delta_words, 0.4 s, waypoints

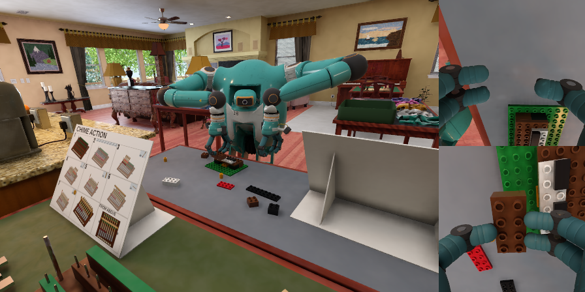R -16 354 901, -1 100 -2, 75 2 66, 25, tips 0 -23 131, 12 19 131, -12 19 131. L 196 345 850, 0 100 1, -72 1 -70, 42, tips 0 30 129, 12 -29 130, -12 -29 130. Base. Camera 436, -1 33 94, 100 4 0

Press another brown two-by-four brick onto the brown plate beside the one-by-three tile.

R right 71 up 2 away 38 ccw 5 close 15t500512493i500491497m500491497 L right 97 up 17 near 61 cw 1 open 1t500500501i500500500m500500500 B500500500
